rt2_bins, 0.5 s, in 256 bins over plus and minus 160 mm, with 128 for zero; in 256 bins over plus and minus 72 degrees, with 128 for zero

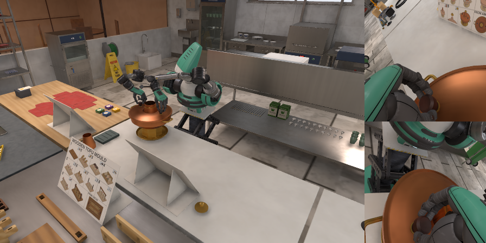R 482 -178 232, 0 0 -100, -76 65 0, 24, tips 15 28 124, 24 66 125, 6 68 125, -10 41 64, -21 39 58. L 482 32 232, 1 0 -100, -19 -98 0, 24, tips 16 -28 124, 24 -66 126, 6 -68 125, -10 -40 64, -21 -39 58. Base. Camera 1579 1115 981, -68 -55 -48, -62 78 0

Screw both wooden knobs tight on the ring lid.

0 127 129 128 128 128 23 231 129 132 126 127 125 127 129 125 127 128 128 124 128 129 126 126 128 129 128 129 24 233 128 123 126 127 131 127 128 130 127 128 128 125 128 128 126 128 128 128
